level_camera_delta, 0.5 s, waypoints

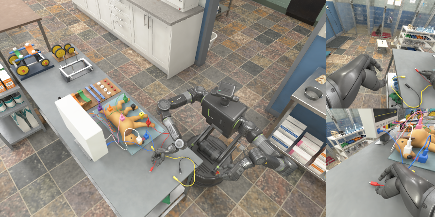R 12 1399 697, -35 70 -62, -87 0 50, 9, tips 14 29 124, 15 64 125, 6 43 74, -10 40 66, -21 39 60. L 378 1193 549, -60 74 30, 45 1 89, 15, tips 15 -26 124, 15 -68 126, 6 -43 74, -10 -40 66, -21 -39 59. Base. Camera 1446, 3 76 65, 100 -5 0

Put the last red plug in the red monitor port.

R479526482500501500501t500500500i500500500m500500500r500500500l500500500 L500501499500500500499t500500500i500501500m500499499r500500500l500500500 B500500500
